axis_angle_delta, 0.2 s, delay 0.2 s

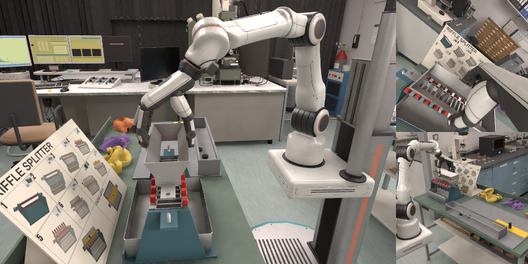R 615 329 241, -5 -2 -100, 100 7 -5, 87, tips 22 1 176, 30 110 178, 5 110 178, -17 112 173, -38 124 156. Base. Camera 555 970 509, -4 -94 -35, -100 4 1

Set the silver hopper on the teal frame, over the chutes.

position: 0.0 3.4 -1.3; rotation: 0.83 -0.22 0.51 0.5; gripper: 7.3; thumb: -0.2 2.8 0.0; index: 0.0 -1.5 -0.2; middle: 0.0 -0.8 -0.2; ring: 0.0 -0.5 -0.1; little: -0.1 0.3 -0.1
base: 0.0 0.0 0.0
